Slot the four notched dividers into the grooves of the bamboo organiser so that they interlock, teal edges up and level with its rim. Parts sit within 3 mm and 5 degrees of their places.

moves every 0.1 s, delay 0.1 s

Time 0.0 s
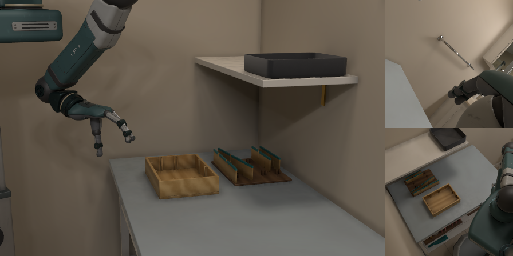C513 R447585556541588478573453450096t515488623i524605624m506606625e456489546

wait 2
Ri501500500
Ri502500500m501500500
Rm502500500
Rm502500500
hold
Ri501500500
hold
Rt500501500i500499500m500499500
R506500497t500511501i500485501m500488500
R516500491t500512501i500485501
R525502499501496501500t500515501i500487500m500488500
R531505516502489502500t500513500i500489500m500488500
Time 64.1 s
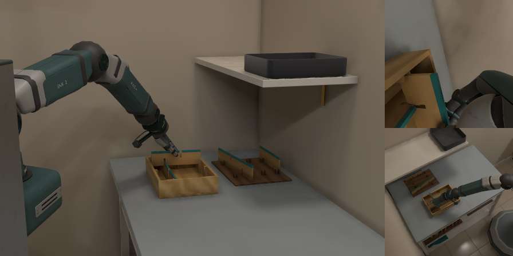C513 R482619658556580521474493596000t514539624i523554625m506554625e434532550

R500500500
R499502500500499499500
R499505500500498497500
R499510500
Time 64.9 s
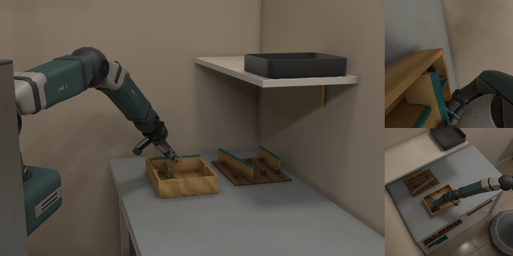C513 R482625658558578522472494596000t515539624i523554625m506554625e435537551

R500508500
R500504500
R500502500
R500501500
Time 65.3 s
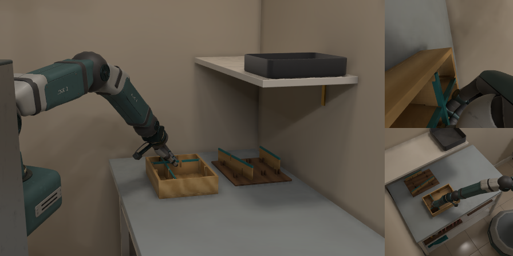C513 R482628658558578522472494596000t515539624i523554625m506554625e435539551

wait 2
Rt501507498i499496499m500496499
Rt500499500i500499500m500499500
Rt500498500i500502500m500502500
Rt500496500i500505500m500504500
Rt500494500i500507500m500507500
Rt500494500i500506500m500506500
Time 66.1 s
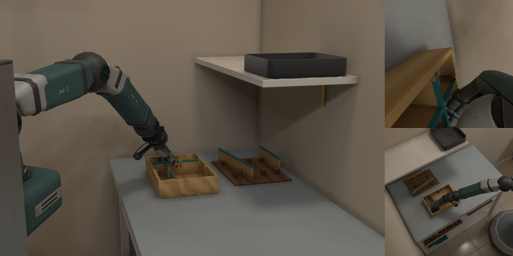C513 R482628658558578522472494596006t515536624i523557625m506557625e435539551

Rt500496500
hold
R500497500
R500491500
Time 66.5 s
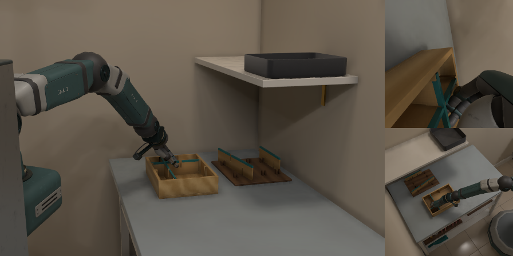C513 R482628658558578522472494596016t515531624i524562625m506562625e435539551

R500485500
R500480500
R502478495499502502500
R506477486499505505500
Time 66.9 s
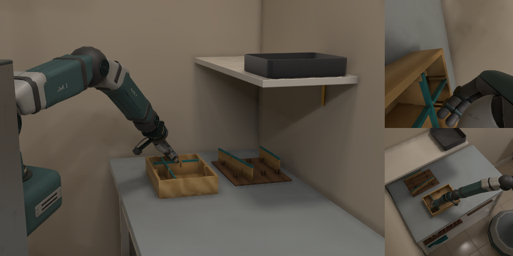C513 R482623658558578522472494596016t515531624i524562625m506562625e434534550

R512478472500510509500
R518480457500515513500
R522483448500518515500
R524486445500520516500
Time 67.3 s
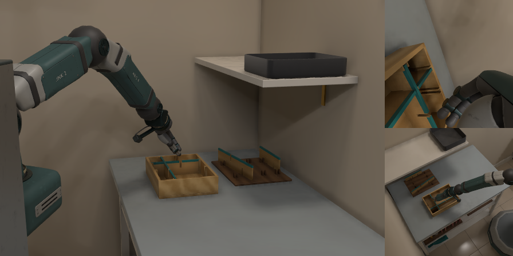C513 R487613645549586513489491599016t515531624i524562625m506562625e437516542

R524489444501522517500
R525490443501523517500
R526491442501523516500
R526492441501524516500
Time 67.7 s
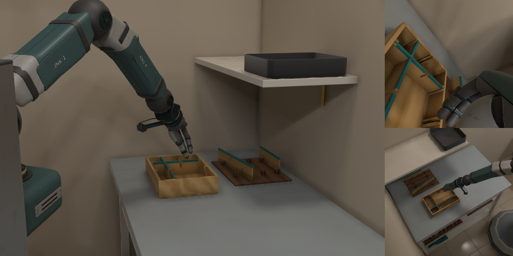C513 R495609622530595503522490597016t515531624i524562625m506562625e441503532

R526494441501525516500
R526494441502526515500
R524495446502524513500
R520496454502520511500
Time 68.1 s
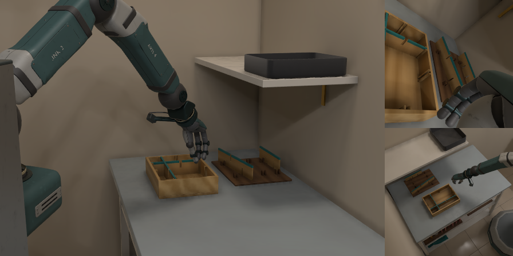C513 R504606598509600499556495583016t515531624i524562625m506562625e445495521

R514498469501514508500
R507499484
hold
hold
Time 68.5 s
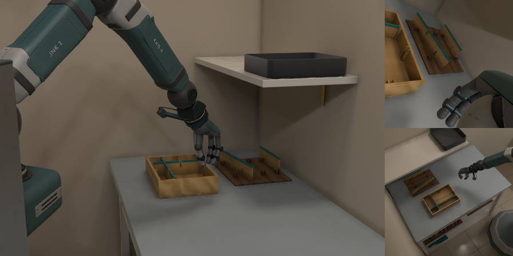C513 R508605587500600500569500573016t515531624i524562625m506562625e446493517

R501500500500500500500
B497500504
B487500516
B473499535
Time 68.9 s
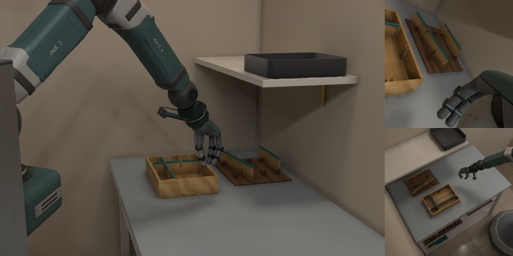C513 R507606587500600500569500573016t515531624i524562625m506562625e445493516

R499498498 B460498556
R498498499 B450496570
B445496575
R499500500 B444495575
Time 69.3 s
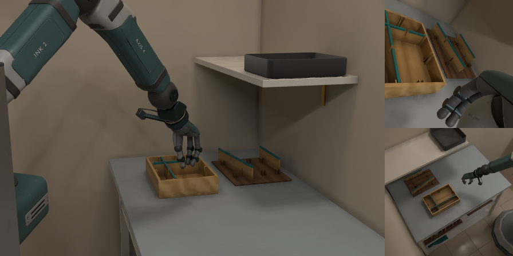C513 R489605585500600500559500580016t515531624i524562625m506562625e437493507

B448496569
B456496559
R501501501 B467497543
B482498524
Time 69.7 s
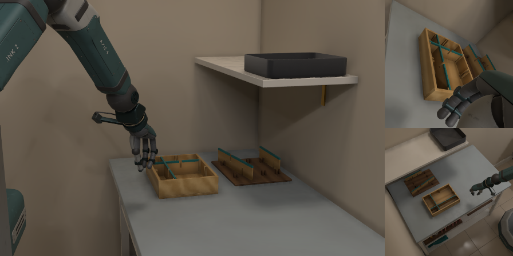C513 R458605577500600500541500591016t515531624i524562625m506562625e423493490

R502501501 B497498507
B511498504
B523499511
B535499521
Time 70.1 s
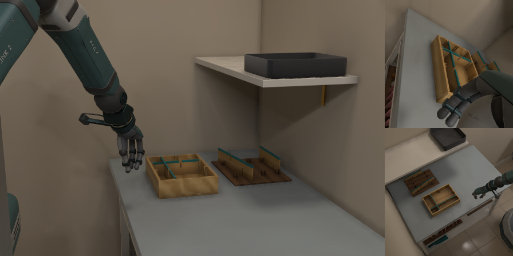C513 R455605579500600500539500592016t515531624i524562625m506562625e421493493

B546500529
B555500534
R499501501 B562501539
B566502541
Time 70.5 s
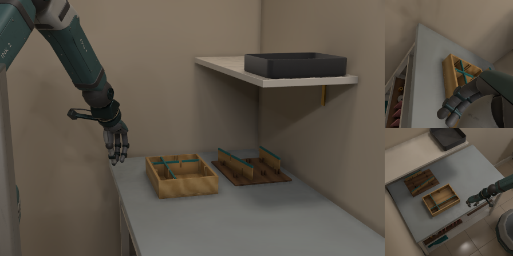C513 R438605601500600500532500595016t515531624i524562625m506562625e410493515

B569502543
B569502542
B567502541
B562502539
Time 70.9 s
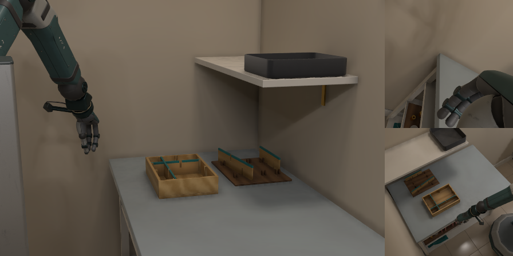C513 R414605628500600500522500598016t515531624i524562625m506562625e397493536

B555502534
B546502529
B535501523
R501499499 B523501515
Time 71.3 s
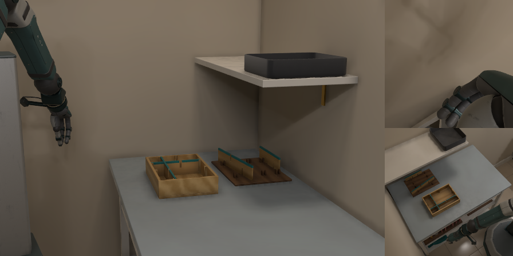C513 R386606653500600500512500599016t515531624i524562625m506562625e378493561

R502499499 B512501507
B505501498
B506501486
B512500475
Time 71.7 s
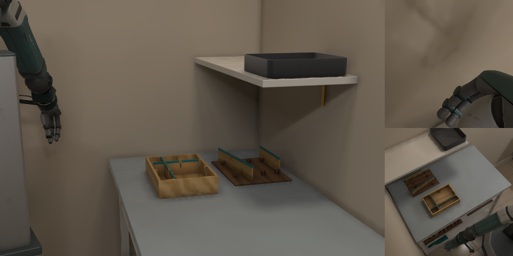C513 R382605657500600500510500599016t515531624i524562625m506562625e376493564

B519500465
R500501501 B525500457
B530499449
R501500500 B535499439
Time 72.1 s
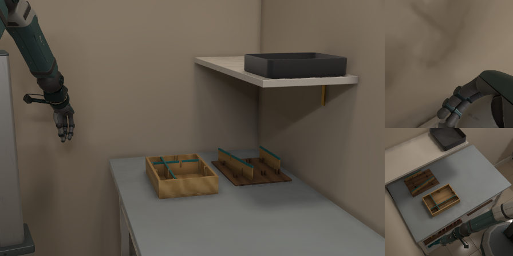C513 R392605662500600500519500598016t515531624i524562625m506562625e379493569

B539498432
R501501501 B542498427
B545497422
B548497418
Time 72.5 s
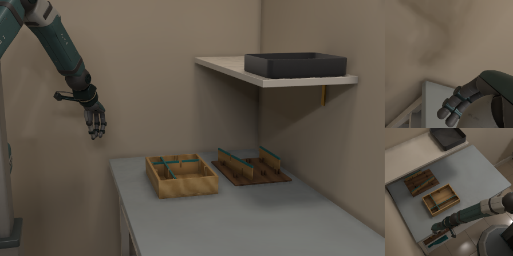C513 R422605671500600500539500592016t515531624i524562625m506562625e391493585

B549497416
B550496414
B549496413
B549496415
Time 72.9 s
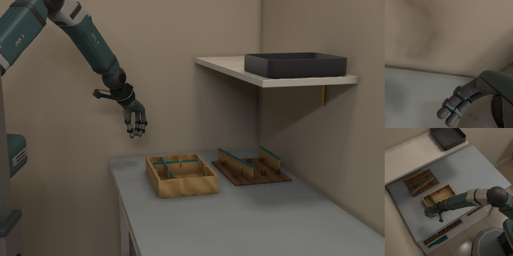C513 R457605673500600500560500580016t515531624i524562625m506562625e406493598

B547496420
B546497423
B542497429
B538497435
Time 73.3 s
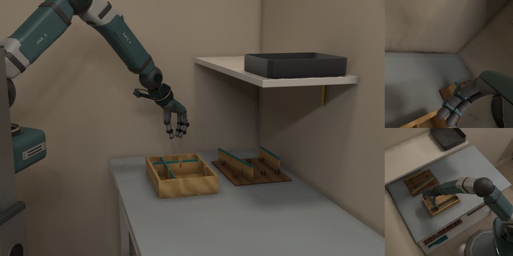C513 R490606668500600500577500564016t515531624i524562625m506562625e422493606

B534498441
B530498451
B525499460
R499499500 B519499469
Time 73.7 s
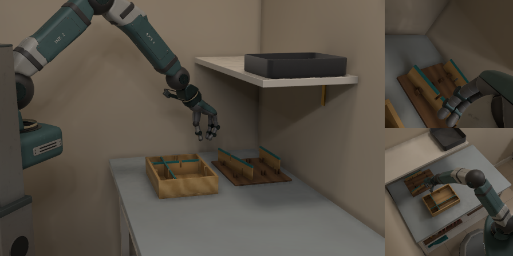C513 R512606660500600500586500551016t515531624i524562625m506562625e434493609

R499499500 B512499479
R499499500 B506499488
R499499500
hold
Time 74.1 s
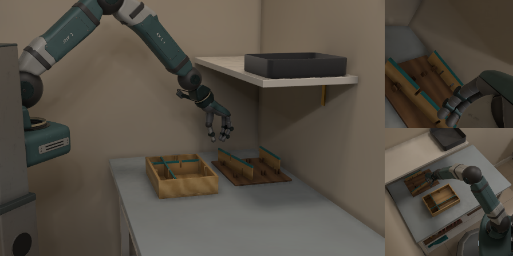C513 R519605656500600500589500546016t515531624i524562625m506562625e438493610

hold
hold
R499500499
R490501495
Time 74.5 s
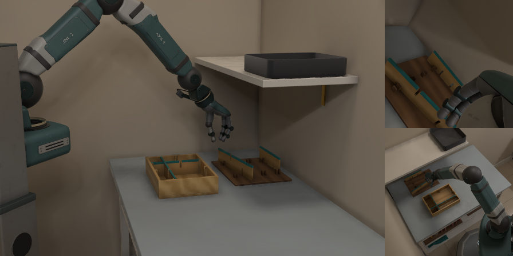C513 R519605656500600500589500546016t515531624i524562625m506562625e437493610

R480502490
R468503484501501500500
R460505480501502501500
R453507478502503501500
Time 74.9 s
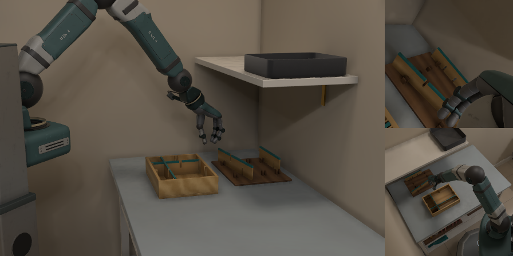C513 R507607651500600501589500545016t515531624i524562625m506562625e432487607

R456510481502503502500
R487512499502503502500
R523512520502503502500
R545510532502502501500
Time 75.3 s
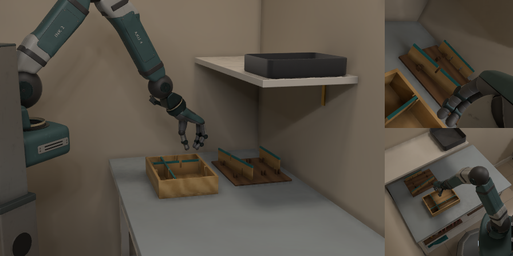C513 R501611650498600505591500541016t515531624i524562625m506562625e432487608

R550507533
R550504532501501500500
R550505531
R545507528501501500500
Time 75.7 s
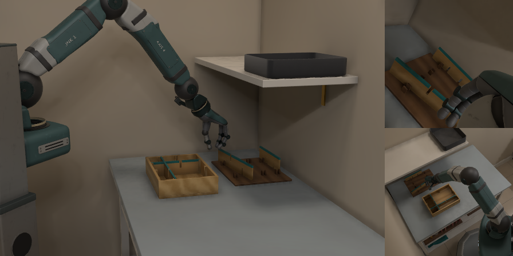C513 R521614663497600506592501540016t515531624i524562625m506562625e442500614

R538508524
R528509518
R519511512
R510509506
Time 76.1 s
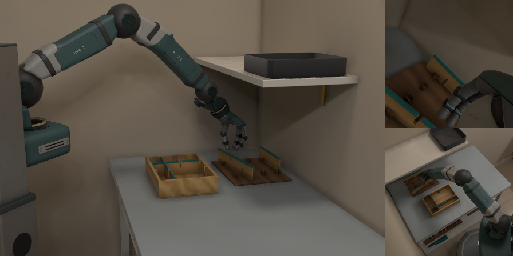C513 R533617670496600507592501540016t515531624i524562625m506562625e448510618

R504506502
hold
R500501500
hold
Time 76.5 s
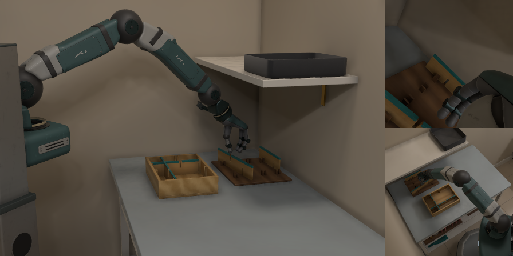C513 R534619671497600507592500540016t515531624i524562625m506562625e449514619

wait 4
R500500501
hold
hold
hold
R499507500
R499515500500501500500
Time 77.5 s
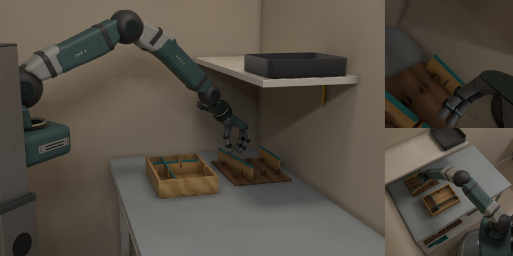C513 R534620672497600507592500540016t515531624i524562625m506562625e450514619

R499519500
R500517500
R500512500500500500500
R500507500
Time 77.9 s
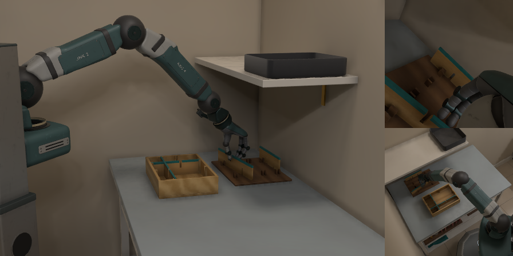C513 R534627672497600507592500539016t515531624i524562625m506562625e451518620

R500504500
hold
hold
Rt500505500i500495500m500495500
hold
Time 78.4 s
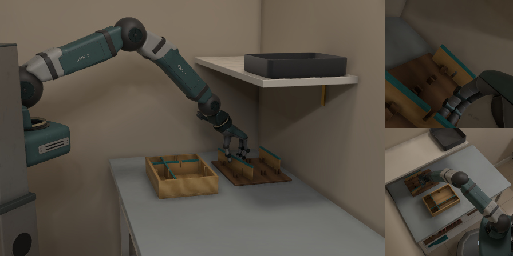C513 R534628672497600507592500539016t515531624i524562625m506562625e452519620

Rt500505500i500495500m500495500
Rt500505500i500494500m500495500
Rt500504500i500495500m500495500
Rt500504500i500494500m500495500
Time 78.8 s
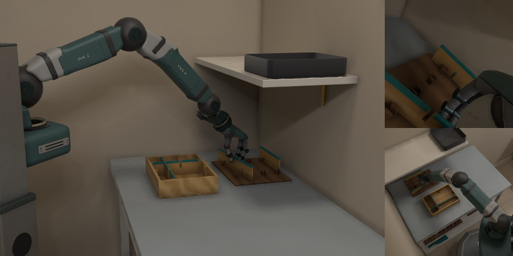C513 R534628672497600507592500539004t515537625i524556626m506556626e452519620

Rt500503499i500498499m500499499
Rt501509497i499496498m500497498
Rt502515494i498494496m500495496
Rt502516494i498492497m499493497
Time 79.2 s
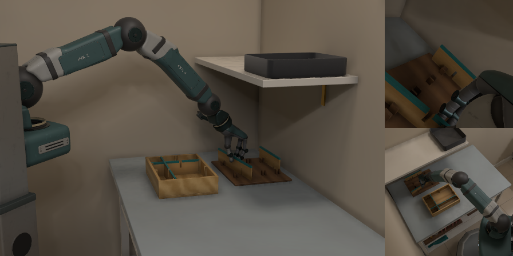C513 R534628671497600507592500539001t515538624i524554626m506554625e452519620

Ri498491497m499493497
hold
hold
R499496500
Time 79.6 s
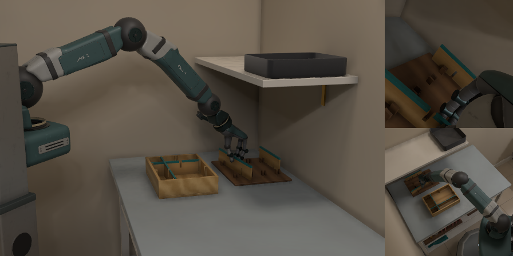C513 R534628671497600507592500539000t515539624i524554626m506554625e452519620

R499491500
R498483499
R496478498
R491473495
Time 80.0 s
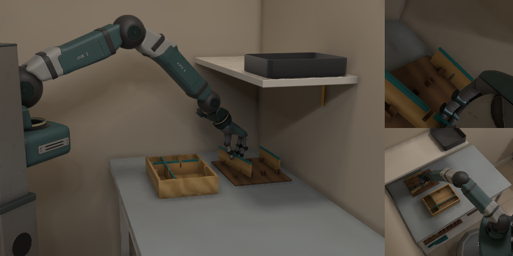C513 R534625671497600507592500539000t515539624i524554626m506554625e451517620

R484472491
R478474487
R476478485
R479483487
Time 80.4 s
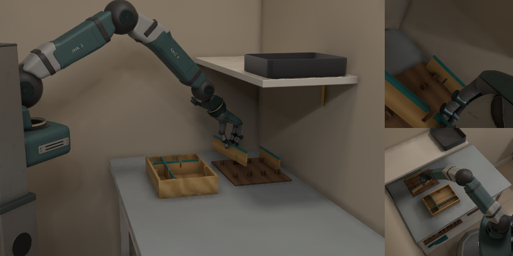C513 R527613667497600508592500539000t515539624i524554626m506554625e443502615

R484488491
R491494496
R497498499
hold
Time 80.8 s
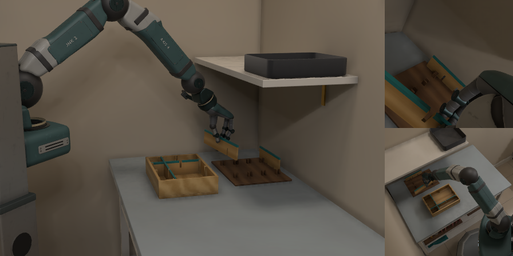C513 R521608664497600507592500539000t515539624i524554626m506554625e440497613

hold
hold
R496497489500502500500
R492495476500503500500t501512496i498493497m500494497
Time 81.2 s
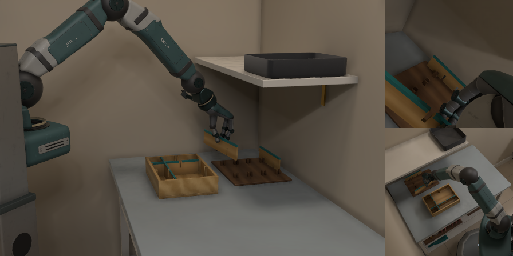C513 R521608664497600507592500539000t515539624i524554626m506554625e440497613

R488492461500505499500t501510496m500495497
R485491450500507499500t501509497m500495498
R483490443501509499500i499494498m500496498
R481491438500510499500t501509497i499495498
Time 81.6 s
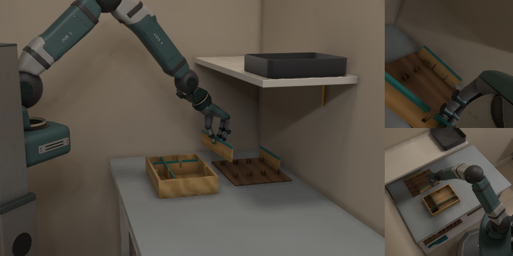C513 R516606650498600508594499533000t515538624i524553625m506554625e436490607

R481493436500510499500
R481494435500511499500
R481497434500512500500t501508498
R480500433500513500500
